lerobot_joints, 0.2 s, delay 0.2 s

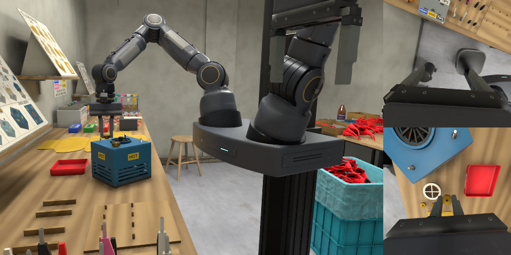R joints 42 38 35 104 -54 53 -56, 443 -318 123, 0 0 -100, 99 -16 0, 22. L joints 4 -6 -25 102 -21 75 -24, 299 438 343, 0 0 -100, 0 -100 0, 110. Torso joints 583. Base. Camera 654 744 337, -46 -87 -17, -88 47 2
{"right_j1.pos": 41.7, "right_j2.pos": 38.3, "right_j3.pos": 35.5, "right_j4.pos": 104.1, "right_j5.pos": -54.3, "right_j6.pos": 52.9, "right_j7.pos": -55.9, "right_grip.pos": 20, "left_j1.pos": 3.7, "left_j2.pos": -6.2, "left_j3.pos": -24.6, "left_j4.pos": 102.2, "left_j5.pos": -20.9, "left_j6.pos": 74.5, "left_j7.pos": -24.3, "left_grip.pos": 100, "t1.pos": 582.8, "forward.pos": 0.0, "left.pos": 0.0, "turn_left.pos": 0.0}

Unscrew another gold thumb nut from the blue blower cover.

{"right_j1.pos": 44.9, "right_j2.pos": 39.3, "right_j3.pos": 31.3, "right_j4.pos": 104.2, "right_j5.pos": -55.1, "right_j6.pos": 48.2, "right_j7.pos": -42.7, "right_grip.pos": 9, "left_j1.pos": 3.7, "left_j2.pos": -6.1, "left_j3.pos": -24.6, "left_j4.pos": 102.3, "left_j5.pos": -20.9, "left_j6.pos": 74.4, "left_j7.pos": -24.3, "left_grip.pos": 100, "t1.pos": 583.5, "forward.pos": 0.0, "left.pos": 0.0, "turn_left.pos": 0.0}
